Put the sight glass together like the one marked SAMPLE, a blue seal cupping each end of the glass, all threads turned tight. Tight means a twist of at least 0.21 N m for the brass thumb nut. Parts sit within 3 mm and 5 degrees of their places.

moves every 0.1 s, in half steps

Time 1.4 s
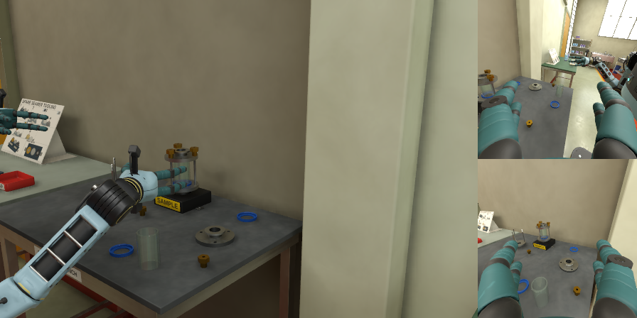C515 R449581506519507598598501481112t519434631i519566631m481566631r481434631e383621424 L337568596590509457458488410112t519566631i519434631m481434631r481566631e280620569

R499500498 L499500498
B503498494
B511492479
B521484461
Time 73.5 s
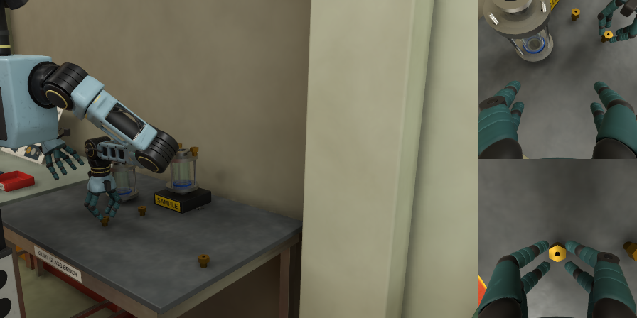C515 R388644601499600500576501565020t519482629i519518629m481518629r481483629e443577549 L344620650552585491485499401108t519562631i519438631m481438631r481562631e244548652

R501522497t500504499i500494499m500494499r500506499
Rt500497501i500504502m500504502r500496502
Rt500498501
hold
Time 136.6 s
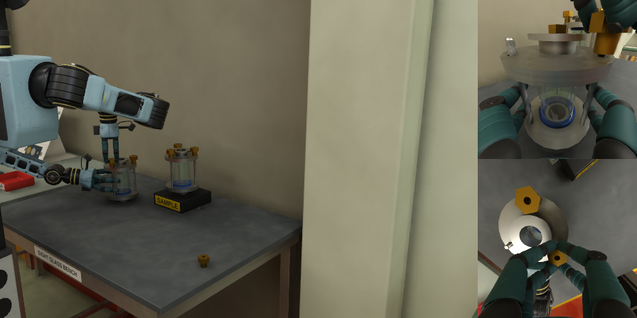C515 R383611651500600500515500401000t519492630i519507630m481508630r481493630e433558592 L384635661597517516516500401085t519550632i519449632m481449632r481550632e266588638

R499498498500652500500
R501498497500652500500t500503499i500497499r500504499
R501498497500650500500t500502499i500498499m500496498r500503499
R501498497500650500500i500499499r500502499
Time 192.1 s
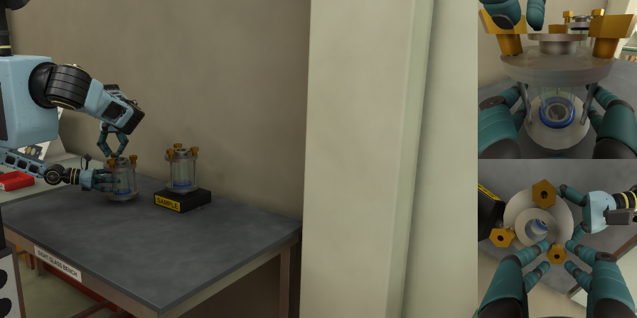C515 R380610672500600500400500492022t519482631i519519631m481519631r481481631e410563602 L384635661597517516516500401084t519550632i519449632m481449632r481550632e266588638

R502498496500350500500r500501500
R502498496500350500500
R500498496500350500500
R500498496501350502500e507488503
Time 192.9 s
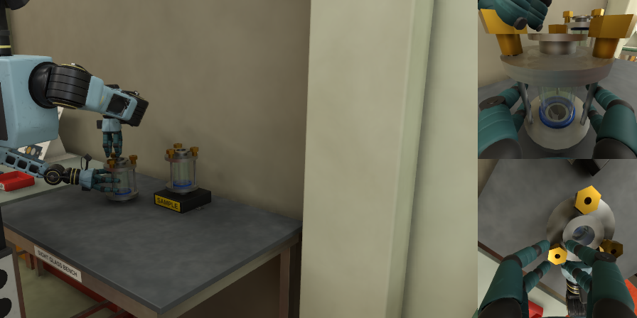C515 R380610672500600500518500402021t519482631i519519631m481519631r481481631e414557603 L384635661597517516516500401084t519550632i519449632m481449632r481550632e266587638

R501498497500350500500
R501498497500350500500
R502498496501350502500
R500498496501350502500
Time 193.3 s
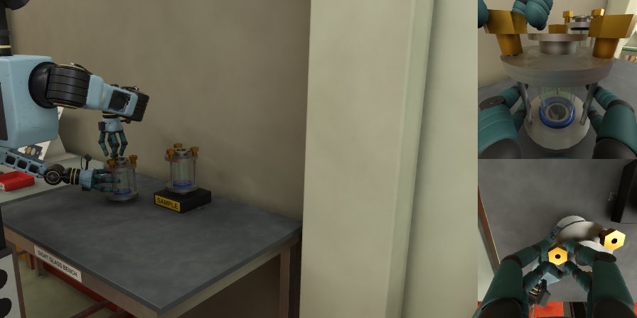C515 R380610672500600500585500447021t519482631i519519631m481519631r481481631e415554604 L384635661597517516516500401084t519550632i519449632m481449632r481550632e266587638

R500498496501350502500
R500498496500350500500e503492498
R501498497500350500500
R502498496500350500500
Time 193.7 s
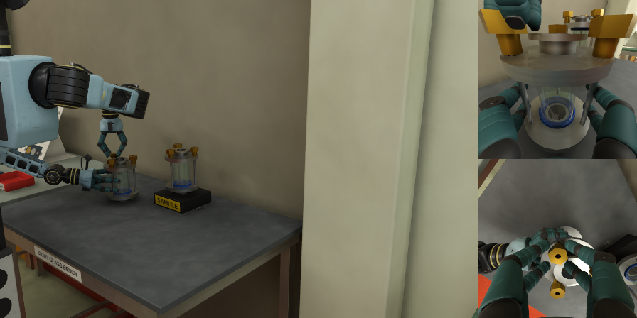C515 R380610672500600500596500527021t519482631i519519631m481519631r481481631e416552604 L384635661597517516516500401084t519550632i519449632m481449632r481550632e266588638

R502498496501350502500
R501498497501350502500
R501500497500350500500
R501498497500374500500
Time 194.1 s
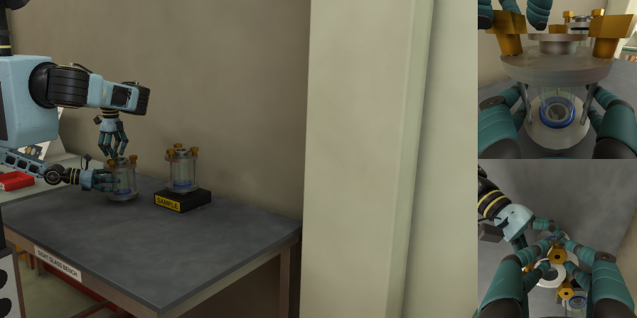C515 R380610672500600500545500589021t519482631i519519631m481519631r481481631e417550604 L384635661597517516516500401084t519550632i519449632m481449632r481550632e266588638

R501498497500418500500
hold
hold
hold
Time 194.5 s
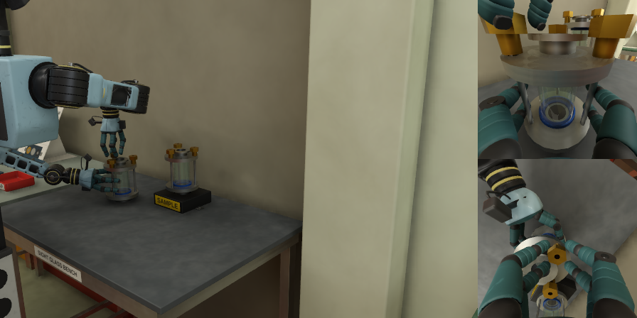C515 R380610672500600500521500598021t519482631i519519631m481519631r481481631e417549604 L384635661597517516516500401084t519550632i519449632m481449632r481550632e266588638

hold
R500500496t500505500i500494500m500496500r500505500
Li500532499m500528499
R500500496500502500500t500505500i500494500m500496500r500505500
R501500495500508500500t500505500i500494500m500496500r500505500
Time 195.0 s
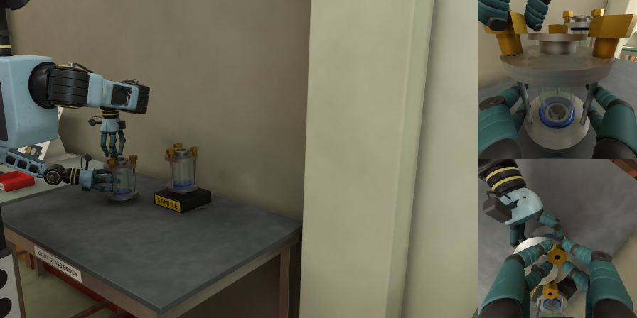C515 R380610672500600500521500598011t519487631i519514631m481515631r481485631e417550604 L384635661597517516516500401085t519550632i519449632m481449632r481550632e266588638

R501500495500528500500m500496500r500505500
R501500495500554500500m500496500
R501500497500590500500t500503499i500496498m500497499r500503499
R501500497500620500500t500506498i500491496m500492497r500508497e495514499
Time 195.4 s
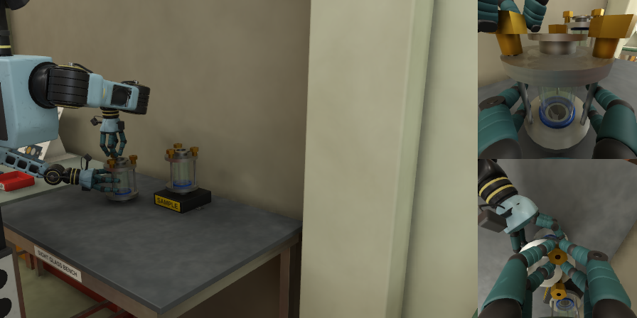C515 R380610672500600500544500590004t519490631i519510631m481512631r481490631e417550604 L384635661597517516516500401085t519550632i519449632m481449632r481550632e266588638

R501498497500638500500t500509496i500486494m500488495r500512495
R501498497500646500500i500489495r500511495
R500498496502650499500t499506498i500492497m500492497r500507497
R500498496502650499500t499504498i500495498m500495498r500504498
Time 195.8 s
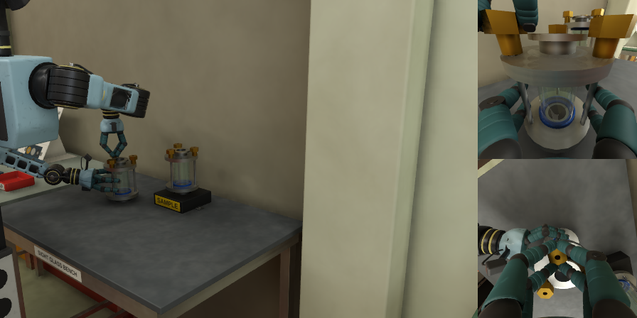C515 R380610672500600500595500533000t519492630i519507630m481509630r481493630e416552604 L384635661597517516516500401085t519550632i519449632m481449632r481550632e265588638

R500496496502652499500t499503499i500496499m500497499r500502499
R500498496500650500500t500502499i500498499m500498499r500501500e492516498
R500498496500650500500m500499499r500499500
R500498496500650500500t500502500i500499500m500499500
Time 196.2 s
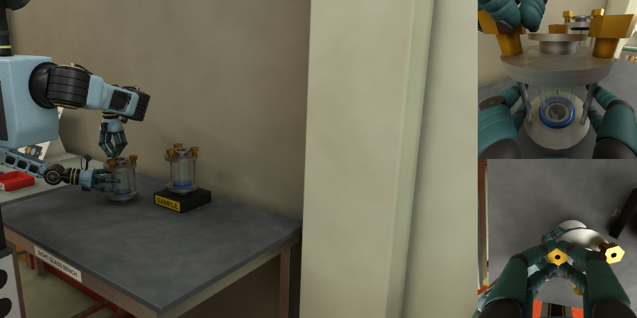C515 R380610672500600500588500452000t519492631i519507630m481510630r481492630e416554603 L384635661597517516516500401085t519550632i519449632m481449632r481550632e265588638

R500498496500652500500t499501500m500499500r500499500
R500498496500652500500i500499500
R500498496500652500500
R500498496500650500500i500501500m500500499e487520498
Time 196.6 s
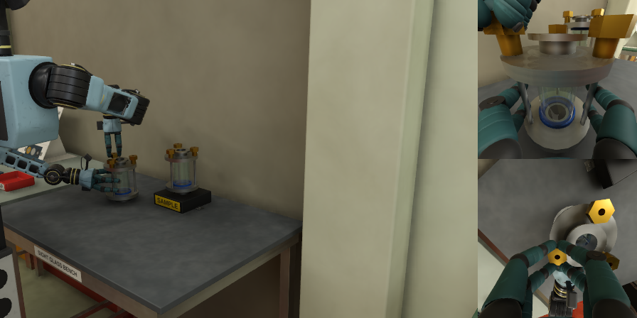C515 R380610672500600500523500403000t519491631i519507631m481510631r481491630e415557603 L384635661597517516516500401085t519550632i519449632m481449632r481550632e266588638

R500498496500650500500r500499501
R500498496500650500500m500501500
R500498496500650500500
R500498496500650500500
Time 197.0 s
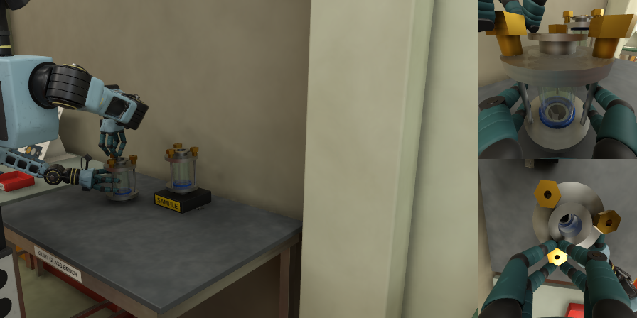C515 R380610672500600500443500418001t519491631i519508631m481511630r481491631e413560602 L384635661597517516516500401085t519550632i519449632m481449632r481550632e266588638

R501498497500650500500t500501499
R500498496500650500500i500499500
R501498497500652500500e480520498
R500498496500652500500m500499500
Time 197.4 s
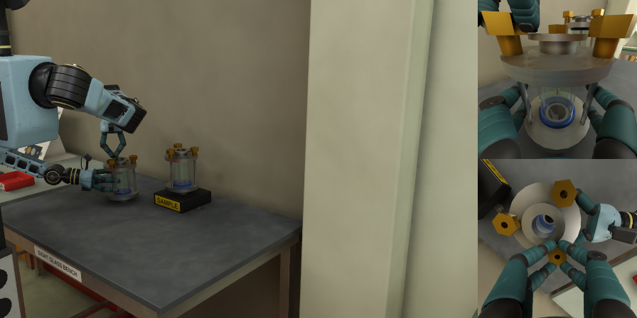C515 R380610672500600500401500486001t519491631i519508631m481511631r481491631e412562602 L384635661597517516516500401085t519550632i519449632m481449632r481550632e266588638

R500498496500652500500t500502499i500497499m500497499r500502499
R501498497500642500500t500503499
R501498497500604500500
R501498497500560500500r500502499
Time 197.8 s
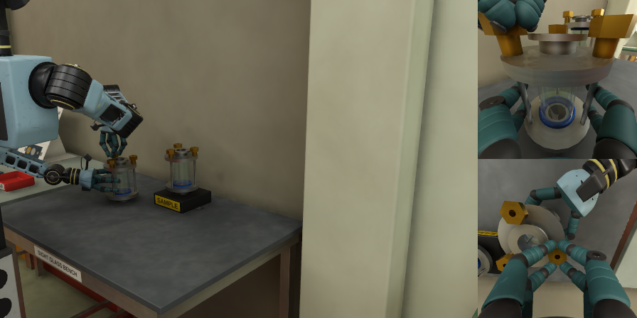C515 R380610672500600500420500560000t519492631i519508631m481511630r481491631e409566601 L384635661597517516516500401084t519550632i519449632m481449632r481550632e266588638

hold
Rt500502500m500499500r500501499
Rt500501500i500498499
Ri500499499
Ri500499500m500499500r500501500
R500498496500498500500t500500499i500500501m500500499r500501500
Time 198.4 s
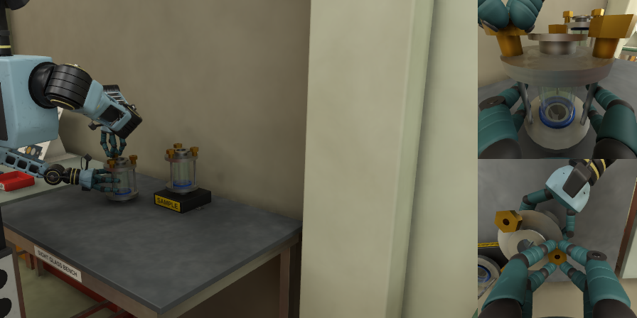C515 R380610672500600500427500568000t519492631i519508631m481511631r481491630e408566601 L384635661597517516516500401085t519550632i519449632m481449632r481550632e266588638

R500496496t500498500i500502500m500502500r500498500
R500496496500496500500t500496500i500504500m500505500r500496500
R501496497500484500500t500490500i500511499m500510500r500490500
R501498497500460500500i500512499m500508500r500490500
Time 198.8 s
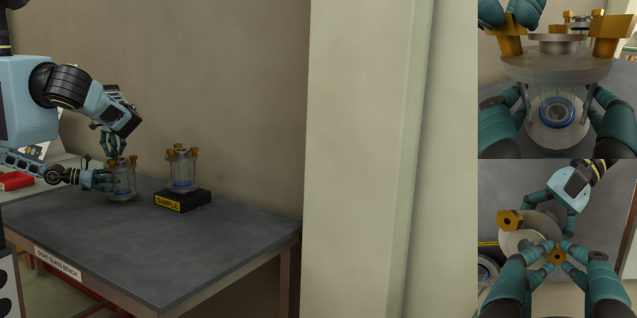C515 R380610672500600500425500566009t519487631i519512631m481515631r481487631e408566601 L384635661597517516516500401085t519550632i519449632m481449632r481550632e266588638

R501498497500428500500i500507500m500503500r500491500
R500498496500394500500t499498500r500497500
R500498496500370500500r500501500
R500498496501358502500
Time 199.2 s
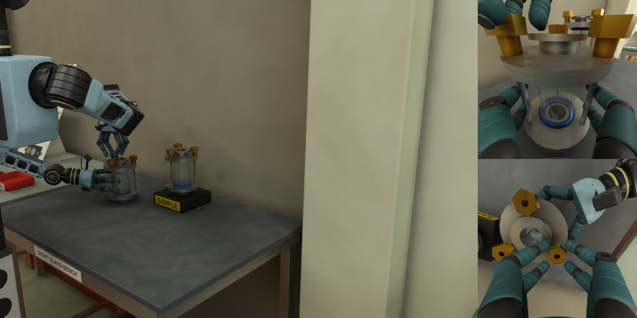C515 R380610672500600500403500522022t519481631i519519631m481519631r481480631e410563602 L384635661597517516516500401085t519550632i519449632m481449632r481550632e266588638

R501498497501352502500e511484503
R501498497501350502500
R501498497500350500500
R501498497500350500500
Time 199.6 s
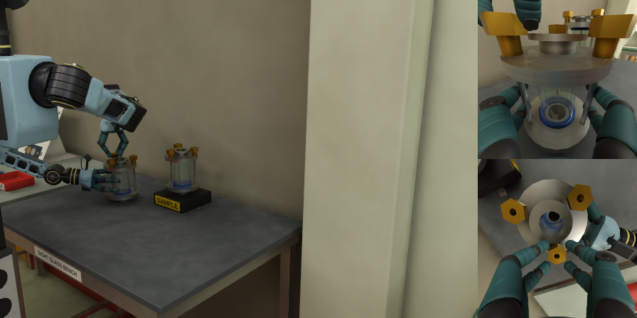C515 R380610672500600500417500444022t518481631i519519631m481518631r481482631e412561602 L384635661597517516516500401085t519550632i519449632m481449632r481550632e266587638

R501498497500350500500
R501500495500350500500
R501498495500350500500
R500498496500350500500
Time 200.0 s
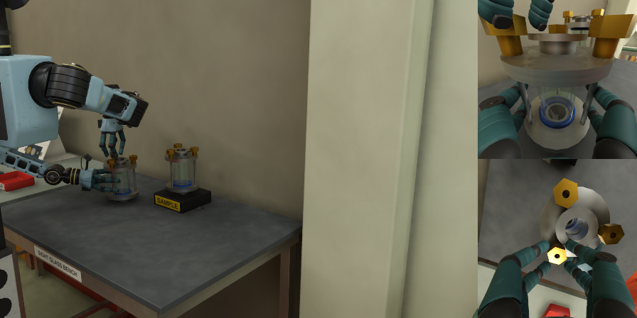C515 R380610672500600500486500401022t518481631i519519631m481518631r481482631e414557603 L384635661597517516516500401085t519550632i519449632m481449632r481550632e266587638

R501498497501350502500e505488504
R501498497501350502500
R501498497501350502500
R501498497502350499500
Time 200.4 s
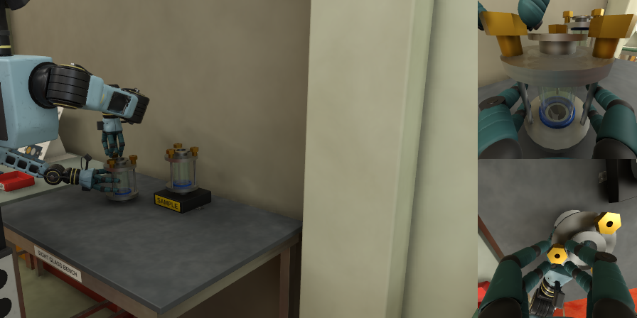C515 R380610672500600500564500423022t518481631i519519631m481518631r481482631e415555603 L384635661597517516516500401085t519550632i519449632m481449632r481550632e266588638

R500498496500350500500
R501498497500350500500
R501498495500350500500
R501498497501350502500
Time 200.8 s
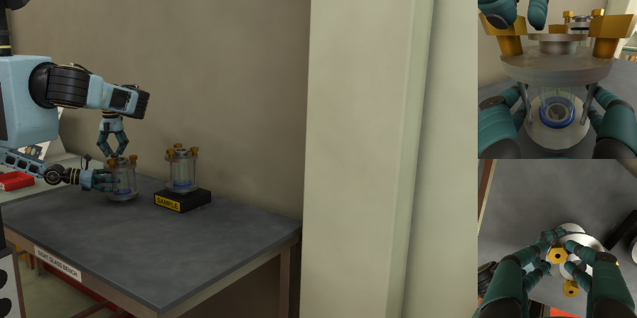C515 R380610672500600500600500495022t518481631i519519631m481518631r481482631e416552604 L384635661597517516516500401085t519550632i519449632m481449632r481550632e266588638

R501498497501350502500
R501498497500350500500e498494504
R502498496500350500500
R501498497500350500500
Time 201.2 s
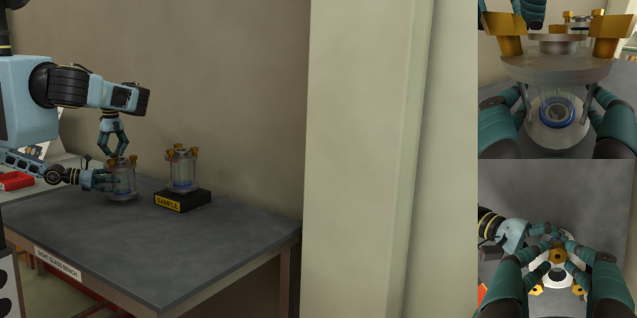C515 R380610672500600500571500571022t518481631i519519631m481518631r481482631e417551604 L384635661597517516516500401085t519550632i519449632m481449632r481550632e266588638

R501498497500374500500
R500500496500418500500
hold
hold
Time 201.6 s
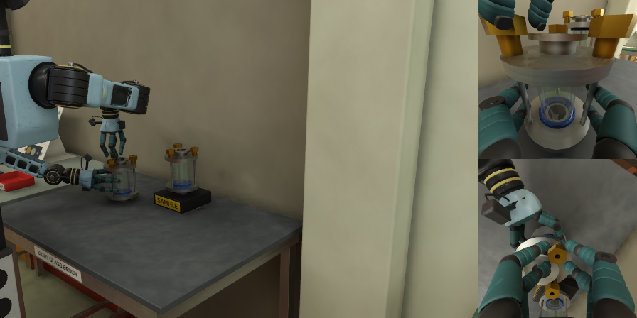C515 R380610672500600500523500597022t518481631i519519631m481518631r481482631e417550604 L384635661597517516516500401085t519550632i519449632m481449632r481550632e266588638

R501498497
hold
hold
Rt500504500i500495500m500496500r500504500
hold
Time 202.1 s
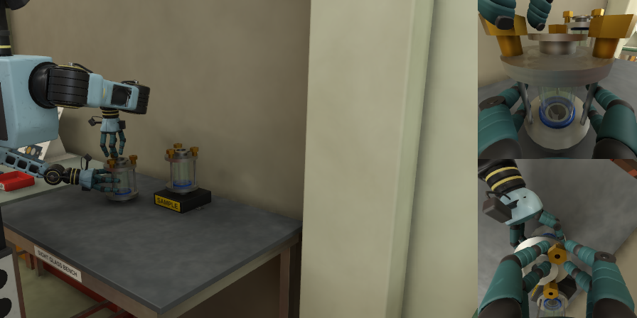C515 R380610672500600500522500598018t518483631i519517631m481517631r481483631e417550604 L384635661597517516516500401084t519550632i519449632m481449632r481550632e266588638

R501500497500504500500t500504500i500495500r500504500
R501500497500508500500t500504500i500495500m500496500r500504500
R501500497500528500500t500504500i500495500r500504500
R500500496500554500500t500504500m500496500r500504500
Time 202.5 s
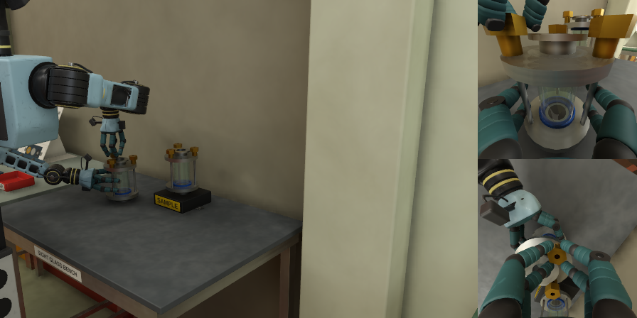C515 R380610672500600500530500596008t518488631i519512631m481513631r481488631e417550604 L384635661597517516516500401084t519550632i519449632m481449632r481550632e266588638

R500500496500586500500t500501500i500498500m500499500r500501500
R500500496500614500500t500504498i500492497m500493498r500507497
R501500497500630500500t500509496i500486493m500487494r500513494
R501498497500638500500t500512494i500481490m500482491r500518491
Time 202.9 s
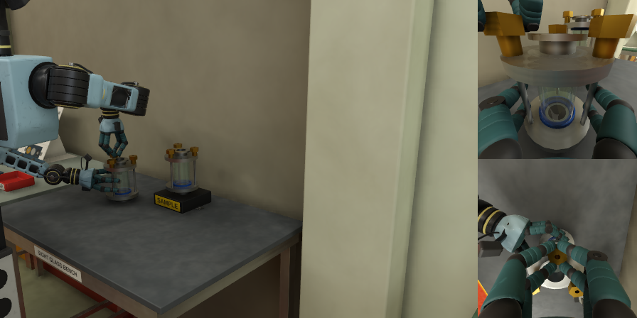C515 R380611672500600499579500561000t518491630i519506629m481509630r481493629e416551604 L384635661597517516516500401085t519550632i519449632m481449632r481550632e266588638

R501498497502640499500i500485493r500515493e495514499
R500496496502640499500
R500496496502640499500t500509496m500485493r500512495
R501496497500640500500
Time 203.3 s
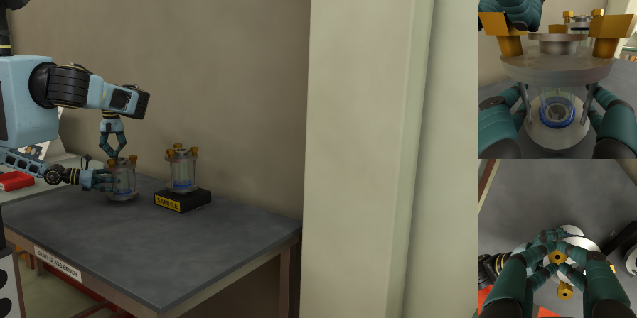C515 R380611672500600500599500489000t519492629i519505629m481508629r481494629e416553604 L384635661597517516516500401085t519550632i519449632m481449632r481550632e266588638

R501496497500642500500
R500496496500642500500
R500496496502642499500e493518497
R500496496502640499500
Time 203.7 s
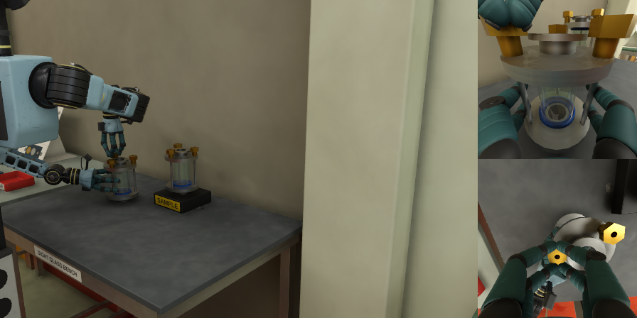C515 R380611672500600500562500422000t519492629i519505629m481508630r481494629e415555603 L384635661597517516516500401085t519550632i519449632m481449632r481550632e266588638

R501496497500640500500
R501496497500640500500m500484492r500512494
R501496497500642500500
R501496497500640500500
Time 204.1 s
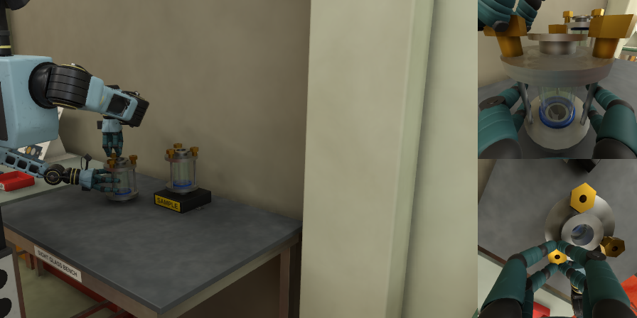C515 R380611672500600500489500401000t519492629i519505629m481508630r481494629e414558603 L384635661597517516516500401085t519550632i519449632m481449632r481550632e266588638

R501496497500638500500
R501496497500632500500
R500496496499620498500
R501496497500606500500e486514499
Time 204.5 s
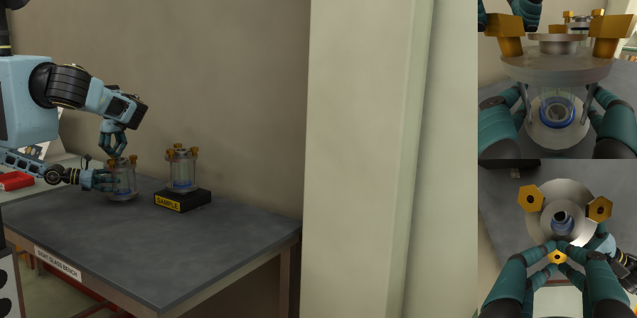C515 R380611672500600500427500432000t519492629i519506629m481508630r481494629e413560602 L384635661597517516516500401085t519550632i519449632m481449632r481550632e266588638

R501496497500596500500
R501496497500592500500
R501496497500592500500
R501496497500592500500
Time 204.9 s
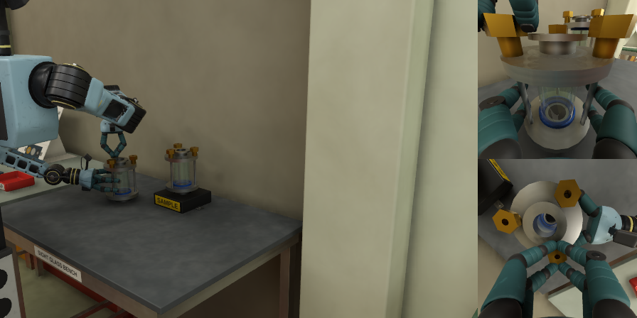C515 R380611672500600500403500477000t519492629i519506629m481508630r481494629e412562602 L384635662597517516516500401084t519550632i519449632m481449632r481550632e266587638

R500496496500590500500
R501496497500590500500
R501496497500590500500
R501496497500592500500
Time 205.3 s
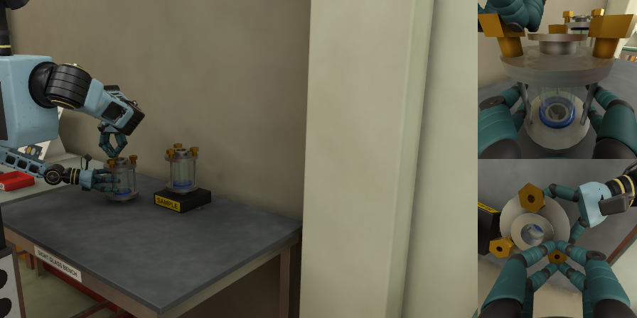C515 R380611672500600500404500527000t519492629i519506629m481508630r481494629e410563602 L384635662597517516516500401084t519550632i519449632m481449632r481550632e266587638

R500496496500592500500
R501496497500586500500
R500496496500562500500
Ri501487493m501484491r501512494
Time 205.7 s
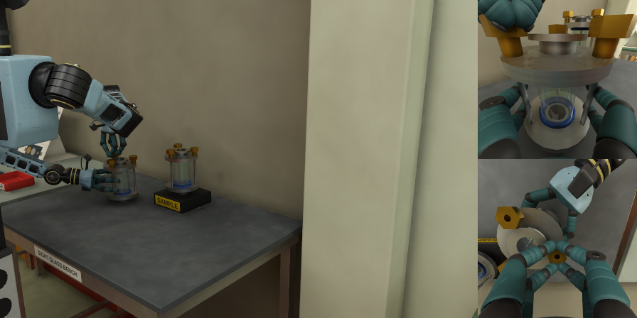C515 R380611672500600500424500565000t519492629i519505629m481508630r481494629e409565601 L384635662597517516516500401084t519550632i519449632m481449632r481550632e266587638

R500496496500514500500t499506498i501492496m501489494r501507497
Ri501492496m501489494r501507497
Ri501492496m501488494r501508496
Rt499508497i501490495m501486493r501510495
Rt500504499i501495498m501493497r501505498
R501494497t500499500i500499500m500501500r500499500
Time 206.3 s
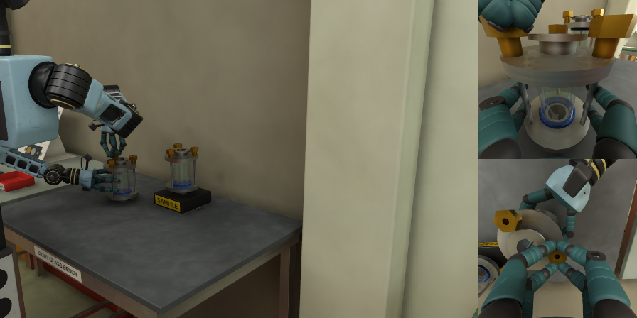C515 R380611672500600500426500568000t519491630i519506630m481508630r481494629e409565601 L384635662597517516516500401084t519550632i519449632m481449632r481550632e266587638

R501494497500498500500t500498500i500502500m500502500r500498500
R501494497500496500500t500496500i500504500m500504500r500496500
R500496496502482499500t500492500i500510500m500508500r500491500
R501496495502462499500t500491501i500512501m500509501r500489501
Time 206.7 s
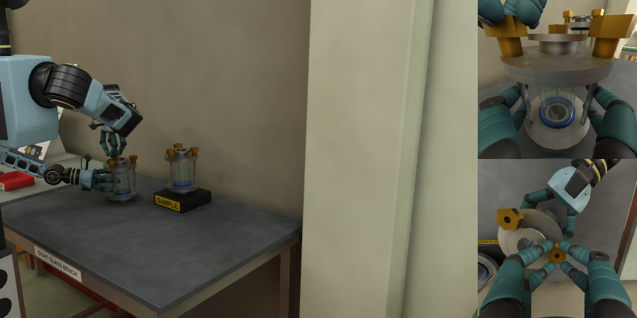C515 R380610672500600500423500564011t519485630i519512630m481514630r481488630e409565601 L384635662597517516516500401084t519550632i519449632m481449632r481550632e266587638

R501498495500432500500t500494501i500512501m500506501r500489501e505496501
R501498497500402500500i500505501r500495501
R501498497500382500500
R501498497500372500500i500499500
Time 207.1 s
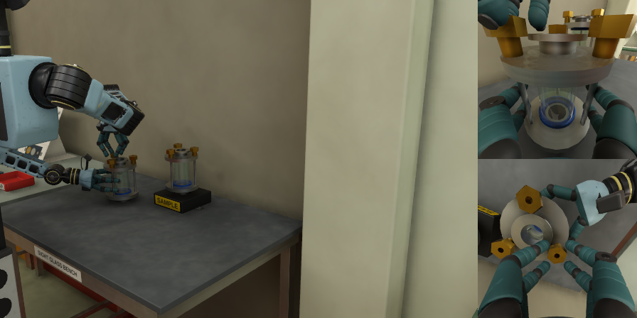C515 R380610672500600500401500516022t519481631i519519631m481518631r481481631e410564602 L384635662597517516516500401084t519550632i519449632m481449632r481550632e266588638

R502498496500368500500r500501500
R502498496500368500500
R501498497500366500500
R500498496500366500500
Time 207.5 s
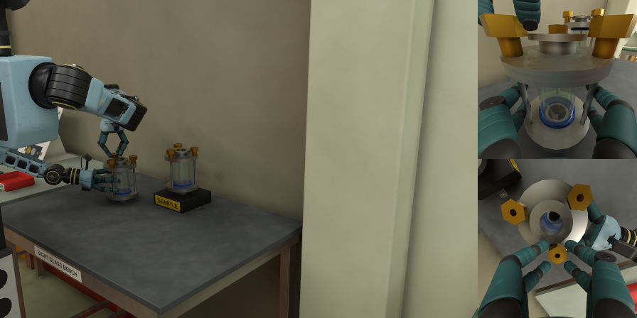C515 R380610672500600500416500446022t519481631i519519631m481518631r481481631e413561602 L384635661597517516516500401084t519549632i519449632m481449632r481550632e266588638

R500498496500366500500
R500498496500366500500e504488502
R501498497500390500500
R501500497500428500500 Lt500480500m499529499
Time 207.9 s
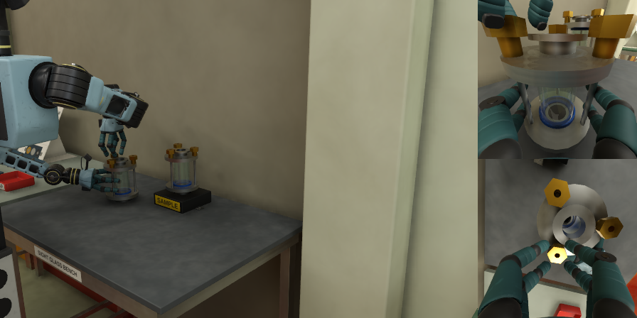C515 R380610672500600500470500405022t519481631i519519631m481518631r481481631e414558603 L384635662597517516516500401084t519550632i519449632m481449632r481550632e266587638

hold
hold
hold
hold
Rt500505500i500495500m500495500r500504500
